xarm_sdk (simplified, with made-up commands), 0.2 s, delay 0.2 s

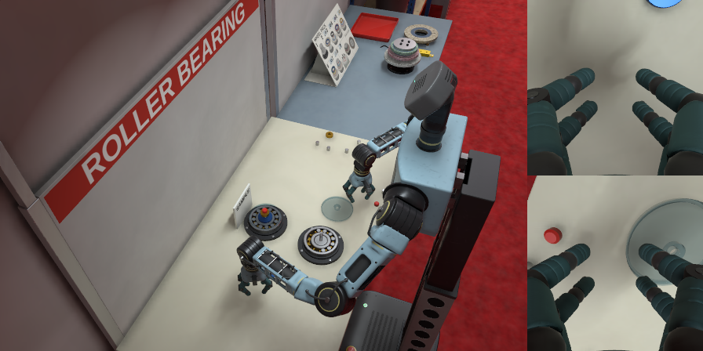R 261 -203 73, 1 0 -100, 79 61 1, 44, tips 19 -30 130, 19 29 131, -19 30 131, -19 -30 131. L 470 331 83, 0 0 -100, -87 -49 0, 37, tips 18 27 131, 19 -27 131, -19 -26 131, -19 26 131. Base. Camera 49 1047 1499, 31 -62 -72, -92 -40 -5
right.set_servo_cartesian([261.3, -203.1, 73.3, 179.4, 0.1, 127.5])
right.set_gripper_position(331)
right.move_thumb(19.1, -30.3, 130.5)
right.move_index(18.6, 29.4, 130.7)
right.move_middle(-18.6, 29.7, 131.1)
right.move_ring(-18.6, -29.8, 130.7)
left.set_servo_cartesian([469.9, 330.7, 83.4, 180.0, 0.1, -60.9])
left.set_gripper_position(280)
left.move_thumb(18.4, 26.5, 130.8)
left.move_index(18.6, -26.5, 131.1)
left.move_middle(-18.6, -26.3, 130.8)
left.move_ring(-18.6, 26.2, 130.7)
base.move(0.0, 0.0, 0.0)

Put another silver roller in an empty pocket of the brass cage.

right.set_servo_cartesian([209.5, -291.3, 62.3, 179.8, 0.1, 131.8])
right.set_gripper_position(334)
right.move_thumb(18.7, -31.0, 130.4)
right.move_index(18.6, 30.4, 130.6)
right.move_middle(-18.6, 29.4, 130.8)
right.move_ring(-18.6, -29.4, 130.7)
left.set_servo_cartesian([470.0, 330.3, 83.5, 180.0, 0.1, -60.9])
left.set_gripper_position(282)
left.move_index(18.6, -27.0, 131.0)
left.move_middle(-18.6, -25.8, 131.0)
left.move_ring(-18.6, 25.9, 130.7)
base.move(-0.1, -0.1, 0.0)
